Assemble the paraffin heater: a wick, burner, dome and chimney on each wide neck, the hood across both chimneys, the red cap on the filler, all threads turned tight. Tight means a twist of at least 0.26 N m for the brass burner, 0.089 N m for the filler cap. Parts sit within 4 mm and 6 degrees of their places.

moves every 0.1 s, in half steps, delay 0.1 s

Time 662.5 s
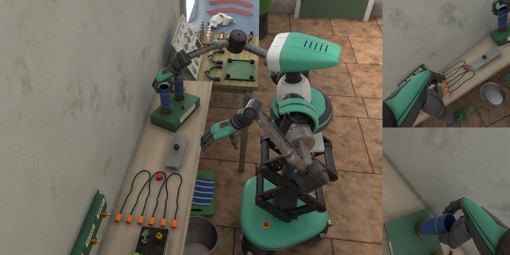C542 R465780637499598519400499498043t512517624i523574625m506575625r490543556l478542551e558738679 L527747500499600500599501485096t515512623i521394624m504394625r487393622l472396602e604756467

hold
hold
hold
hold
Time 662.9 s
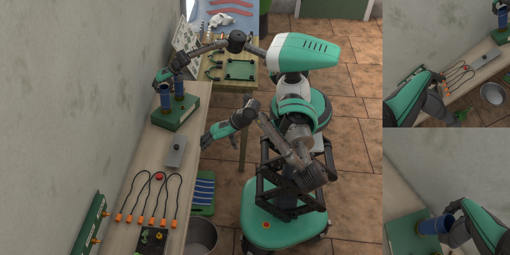C542 R465780637500598520400501498043t513517624i524574625m506575625r490543556l478542551e558738679 L526747500500600500599500485096t515512623i521394624m504394625r487393622l472396602e604756467

R501500502499500498500t505537488i498481495m500481494
R501498502499498498500t502516497i499492499m500492498
Rt499500500i500501500m500500501
R500498500500498500500t499499500m500501500
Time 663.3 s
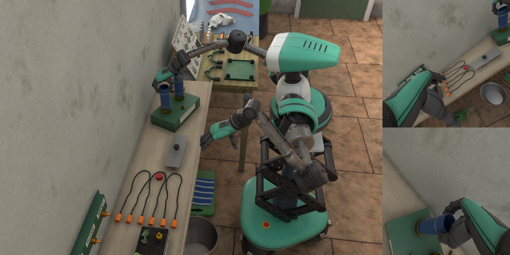C542 R465780637500598519400501497043t514516624i524574625m506575625r490543556l478542551e558738679 L526747500500600500599500485096t515512623i521394624m504394625r487393622l472396602e604756467

Rt499499500i500502500m500502500
Rt499499500i500502500m500502500
Rt500497500i500504500m500504500
Rt501492499i500509500m500510500r500499502l501498503
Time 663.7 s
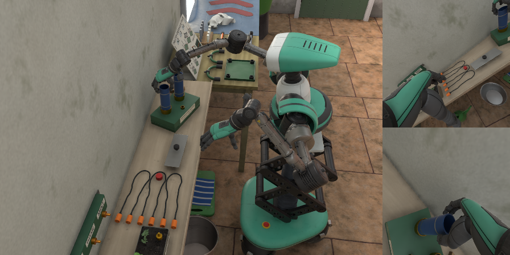C542 R465779637500598519400501496050t513513625i524578625m506578626r490543556l478542551e558738679 L526747500500600500599500485096t515512623i521394624m504394625r487393622l472396602e604756467

Rt501492500i500510500m500510500r500498506l501498506
Rt501495500i500507500m500506500r500498504l500499504
Rt501500500i500501500m501500500r500497504l500499502
R502492499t501502500r500498503l500500502
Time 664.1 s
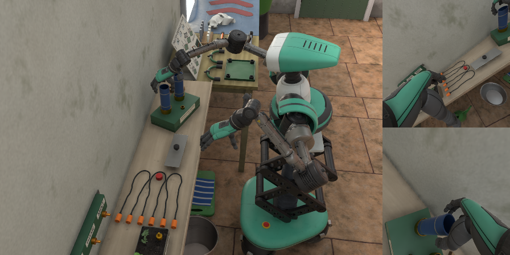C542 R465779637500598519400501496066t514506624i524587626m506587626r490541561l478540556e558738679 L526747500500600500599500485096t515512623i521394624m504394625r487393622l472396602e604756467

R502480499r500499503
R501464497r500500502l500500502
R502452495500498500500t500501500r500500502l500500502
R507456473497496499500r500500502
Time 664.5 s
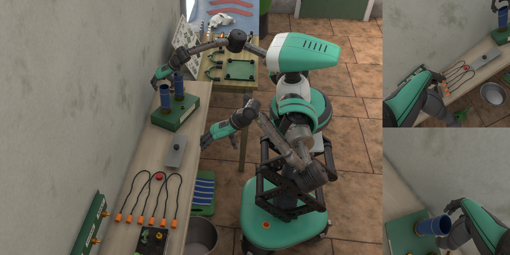C542 R465774636500598519400501496063t515507624i524585626m507586626r490539564l478539558e558737678 L526747500500600500599500485096t515512623i521394624m504394625r487393622l472396602e604756467

R514472443496492500500
R519490419496490500500r500501501e493488470
R523504404494490501500e492490467
R523514400494490501500
